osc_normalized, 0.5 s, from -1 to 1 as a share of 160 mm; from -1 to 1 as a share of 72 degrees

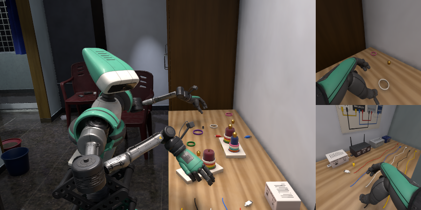R 518 -323 143, 44 24 -87, 48 -88 0, 65, tips 14 7 124, 24 86 126, 7 87 125, -10 40 66, -21 39 59. L 614 472 125, 54 -17 -82, -41 -91 -8, 66, tips 15 -6 125, 24 -87 125, 7 -88 126, -10 -40 66, -21 -39 60. Base. Camera 394 -1178 742, -5 94 -33, 100 4 -4

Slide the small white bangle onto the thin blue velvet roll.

[0.000, 0.000, 0.000, 0.000, 0.000, 0.000, -0.35, 0.000, 0.000, 0.000, 0.000, 0.000, 0.000, 0.000, 0.000, 0.000, 0.000, 0.000, 0.000, 0.000, 0.000, 0.000, 0.062, -0.021, -0.103, 0.000, 0.000, 0.000, -0.38, 0.000, 0.000, 0.000, 0.000, 0.000, 0.000, 0.000, 0.000, 0.000, 0.000, 0.000, 0.000, 0.000, 0.000, 0.000, 0.000, 0.000, 0.000]
